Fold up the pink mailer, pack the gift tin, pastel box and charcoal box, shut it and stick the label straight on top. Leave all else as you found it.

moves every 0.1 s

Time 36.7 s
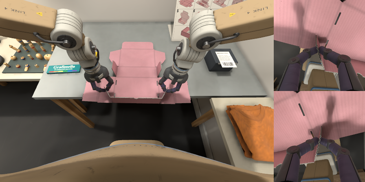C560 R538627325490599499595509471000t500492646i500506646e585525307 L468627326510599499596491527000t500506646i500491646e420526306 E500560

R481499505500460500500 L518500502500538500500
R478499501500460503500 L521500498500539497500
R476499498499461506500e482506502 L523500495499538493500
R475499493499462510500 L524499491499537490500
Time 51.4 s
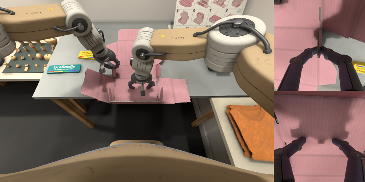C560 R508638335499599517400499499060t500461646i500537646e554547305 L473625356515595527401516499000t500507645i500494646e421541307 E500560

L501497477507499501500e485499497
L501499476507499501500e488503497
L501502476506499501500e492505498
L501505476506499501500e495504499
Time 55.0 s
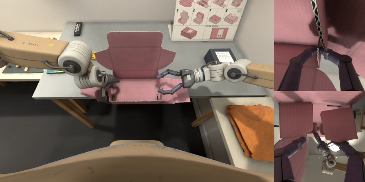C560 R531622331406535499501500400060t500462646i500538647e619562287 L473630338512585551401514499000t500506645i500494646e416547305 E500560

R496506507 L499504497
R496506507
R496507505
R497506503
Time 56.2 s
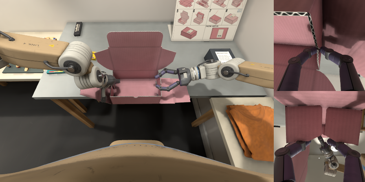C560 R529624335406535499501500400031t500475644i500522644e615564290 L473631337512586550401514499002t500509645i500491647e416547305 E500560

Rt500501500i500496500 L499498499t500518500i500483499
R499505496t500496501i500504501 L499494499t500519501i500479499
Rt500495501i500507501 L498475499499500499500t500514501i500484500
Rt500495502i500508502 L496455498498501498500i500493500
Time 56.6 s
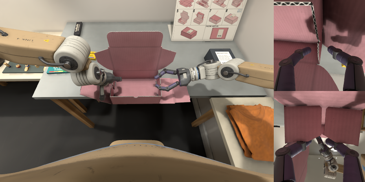C560 R528624335407535499501501400031t500474644i500522644e615564290 L473627337512586550401515499037t500527646i500473646e415545305 E500560

Ri500508502 L487452496494502494500
Rt500495501 L478459494489503490500
Ri500505501 L474469493487504487500
Rt500495501i500505501 L473475492486505486500
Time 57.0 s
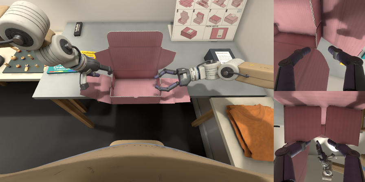C560 R528625335407536499501501400038t500472645i500527646e615564290 L465609335527589536404529500040t500529646i500472646e398535299 E500560

L472480492487505485500
L470484493488504484500
L464492494490504482500e459506462
Ri500503500 L458502496493503481500
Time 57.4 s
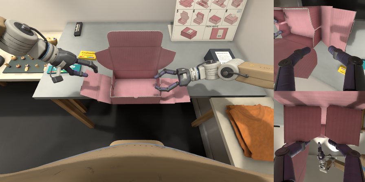C560 R528625335407536499501501400041t500471646i500529646e615565290 L452604332550585520414551499040t500529646i500472646e379537284 E500560

L453513497496502480500
Ri500503500 L452520498499501480500
L454526499500500480500
L461531500500500480500
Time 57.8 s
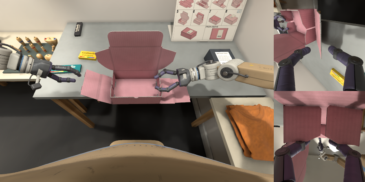C560 R528625335407536499501501400042t500471646i500530646e615565290 L433613331572567518432573499040t500529646i500472646e369544268 E500560

L475540500500500480500
L492547500501500482500
L516541504501499488500
L534527508501499494500
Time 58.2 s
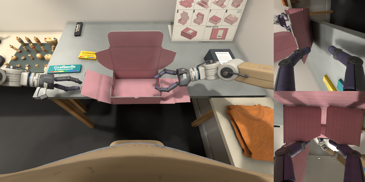C560 R528625335407536499501501400043t500471646i500530646e615565290 L431629332584551518449586500040t500529646i500472646e374557271 E500560

L529511506
L513503502
hold
hold
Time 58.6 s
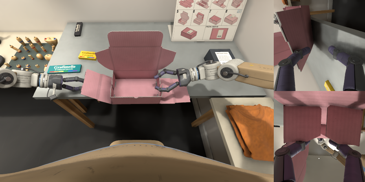C560 R528625335407536499501501400043t500471646i500530646e615565290 L438632334585549518450587500040t500529646i500472646e376560273 E500560

L508488499500500502500
L516479498500500503500
L522475498500500504500
L524476499500500505500e497486504
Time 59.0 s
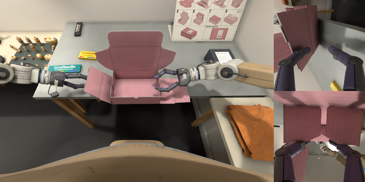C560 R528625335407536499501501400043t500471646i500530646e615565290 L445625334583553519446584500040t500529646i500472646e374557272 E500560

L525479499499500505500
L527482499500500505500
L528485499500500505500i500500501
L530486500500500505500
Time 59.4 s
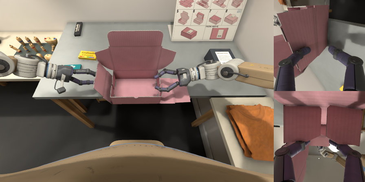C560 R528625335407536499501501400043t500471646i500530646e615564290 L455618334579559519440580499039t500529646i500472647e375553274 E500560

L531490500500500505500
L530493500500500505500
L520496499i500499500
hold
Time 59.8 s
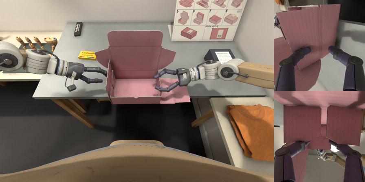C560 R528625335407536499501501400043t500471646i500530646e615564290 L465616334575563519436577499039t500529646i500473647e378552280 E500560

hold
Li500498500
hold
Li500498500
Li500498500
L500499499
Li500498500
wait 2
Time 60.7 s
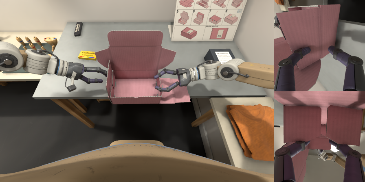C560 R528625335407536499501501400043t500471646i500530646e615564290 L464616334575563519436577499040t500529646i500472646e378553280 E500560

L511500500500500504500
R500505498 L521502500500500507500
L525505500500501510500
L522507499500501513500
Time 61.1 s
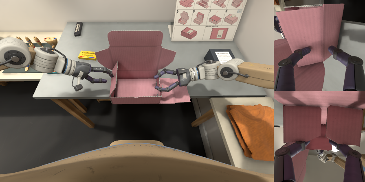C560 R528625335407536499501501400043t500471646i500530646e615564290 L471617334570569518430571499040t500529646i500472646e383552285 E500560

L517508499500500517500i500498501e526488527
L512508499499500519500
L508509499500500519500
L506510499500500519500
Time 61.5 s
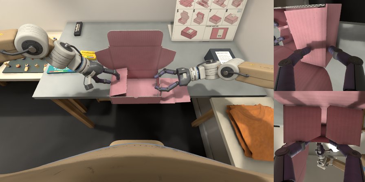C560 R528624335407536499501501400043t500471646i500530646e615564290 L475621334551584518415552499040t500529646i500472646e394547295 E500560

R500505498 L505513499500500520500i500498501
L505515499500500520500i500499501
L503519499500500519500
L502522499500499518500
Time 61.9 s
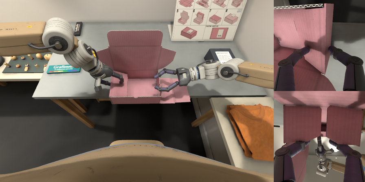C560 R528624335407536499501501400043t500471646i500530646e615564290 L476628334528594518404528499043t500529646i500469647e409545304 E500560

L499524499500499514500i500502500
L497524499500500509500i500503500
L496515499500500505500i500504500
L498505499
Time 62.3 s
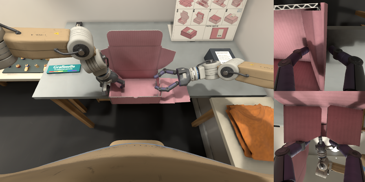C560 R528624335407536499501501400043t500471646i500531646e615564290 L475637334514598517401514499043t500529646i500469647e419548306 E500560

R500505498 L499500499i500505500
hold
Li500504499
Li500504499
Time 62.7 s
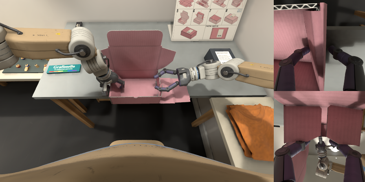C560 R528624335407536499501501400043t500471646i500531646e615564290 L476637334513598517401514499041t500529646i500471647e419548306 E500560

L498500499t500495500i500503499
L496500499500500502500i500502499
L495501499500500504500t500495500
L495501500500500504500t500495500i500501500
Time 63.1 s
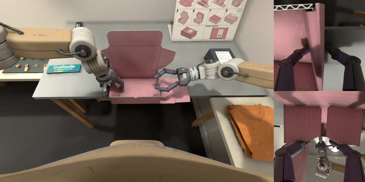C560 R528624335407536499501501400043t500471646i500531646e615564290 L475637334511598517401511499036t500524646i500471647e420548306 E500560

L496501500500500503500t500495500i500501500
Lt500495500
Lt500495500
Lt500495500i500501500
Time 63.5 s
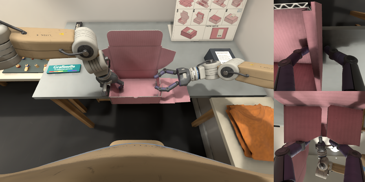C560 R528624335407536499501501400043t500471646i500531646e615564290 L474638334508598517400509499031t500518646i500470647e421548307 E500560

L498499499500500496500t500495500
L498499499500500488500t500495500
L497499499500500482500t500495498i500509498
R499505498 L497498499500500480500t500486493i500527492
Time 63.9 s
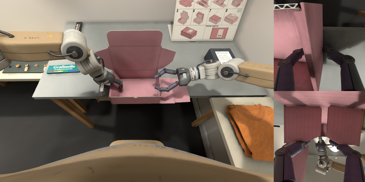C560 R528624335407535499501501400043t500471646i500531646e615564290 L473638334518597517402519498029t500514647i500468647e411550304 E500560

L497498499500500480500t500476486i500540482
L498497499501500480500t500474485i500541480e463510480
L499497499501500484500t500474486i500541480
Lt500476487
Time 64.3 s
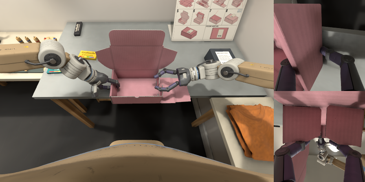C560 R528624335407536499501501400044t500470646i500531646e615564290 L473637334545587518411546499012t500508643i500480645e398554296 E500560

L502498500500500500500i500533483
L502497500500500506500i500530484
L502497499500500510500
L502498499500501512500t500477486i500526486
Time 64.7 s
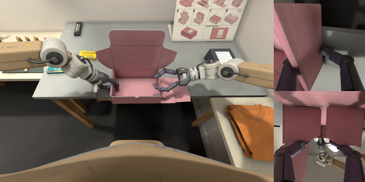C560 R528624335407536499501502400044t500470646i500531646e615564290 L473637334538591518408539498006t500508643i500485643e401552299 E500560

L503499499500501513500
L503499500500500513500t500476486i500527486
L502498500500500511500
hold
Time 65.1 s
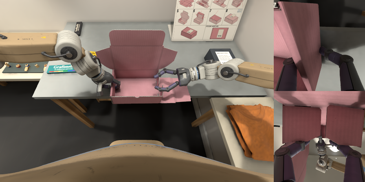C560 R528624335407536500501502400044t500470646i500531646e615564290 L473637334522596517403523499003t500506643i500486643e411549304 E500560

hold
hold
R496484497498500498500t500496500i500502500 Lt500478488i500525489
R491465497498500496500t500492500i500506500 Lt500479488i500523489
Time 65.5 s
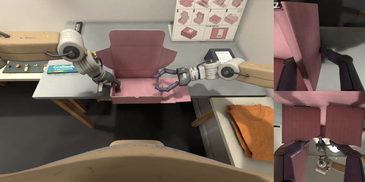C560 R528623334407537499501501400047t500468646i500531646e616563290 L473637334521596517402522499003t500505643i500485643e412549304 E500560

R479453498499500491500t500490500i500510500e503466511 Li500524489
R469459496499500486500t500491500i500510500e492464518 Lt500480488i500524489
R459475496500499488500t500494500e478478522 Li500523490
R452494497500499493500e467495523 Lt500481489
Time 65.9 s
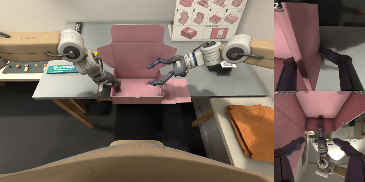C560 R516608333414550499501500400067t500458646i500541646e614551295 L473637334521596517402521499003t500505644i500485644e412549304 E500560

R450506499500500497500
R451511499
R451512498 Lt500479488i500524489
R451513498
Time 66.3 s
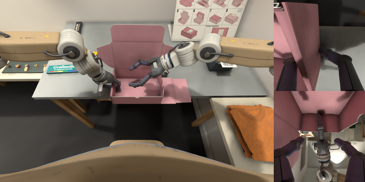C560 R495612333415553498501499400069t500457646i500543646e598555302 L473637334521596517402521499003t500505644i500485644e412549303 E500560

R450513498
R454512498
R471506498
R489502498
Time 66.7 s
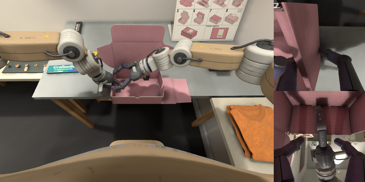C560 R478617333415553498502499400069t500457646i500543646e582559304 L473637334521596517402521499003t500505644i500484644e413549303 E500560

hold
hold
hold
hold
hold
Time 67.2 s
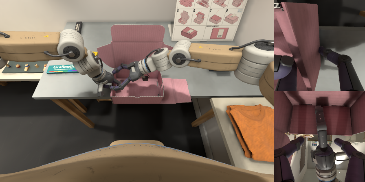C560 R477617333415553499501500400069t500457646i500543646e582560304 L473637334521596517402521499003t500505644i500484644e412549303 E500560

R502499499
hold
R501498499
R500498499
hold
